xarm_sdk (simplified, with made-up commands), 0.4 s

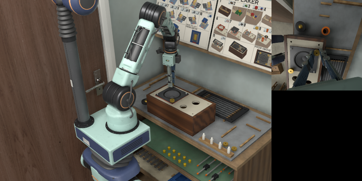R 505 161 157, -1 0 -100, 93 38 -1, 24. Base. Camera -675 -999 1090, 54 67 -51, 75 -65 -7
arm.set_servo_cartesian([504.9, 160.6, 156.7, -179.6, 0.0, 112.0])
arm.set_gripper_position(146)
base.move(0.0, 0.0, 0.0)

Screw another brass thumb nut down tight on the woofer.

arm.set_servo_cartesian([504.6, 160.5, 150.2, -180.1, -0.1, 101.0])
arm.set_gripper_position(111)
base.move(-0.1, 0.2, 0.0)
